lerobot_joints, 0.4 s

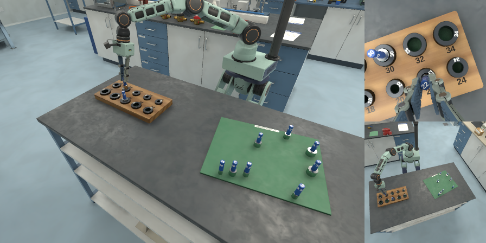R joints 43 62 28 42 -19 70 -30, 658 -366 106, 21 1 -98, 7 -100 1, 15. Torso joints 335. Base. Camera 1169 498 617, -57 -50 -65, -66 75 -1
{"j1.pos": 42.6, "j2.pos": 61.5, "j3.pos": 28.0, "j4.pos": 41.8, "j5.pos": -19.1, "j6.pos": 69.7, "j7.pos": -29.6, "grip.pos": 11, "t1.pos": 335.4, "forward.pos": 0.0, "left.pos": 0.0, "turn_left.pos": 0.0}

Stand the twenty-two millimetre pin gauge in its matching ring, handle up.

{"j1.pos": 42.8, "j2.pos": 62.4, "j3.pos": 27.7, "j4.pos": 43.3, "j5.pos": -19.2, "j6.pos": 67.5, "j7.pos": -29.6, "grip.pos": 0, "t1.pos": 335.5, "forward.pos": 0.0, "left.pos": 0.0, "turn_left.pos": 0.0}
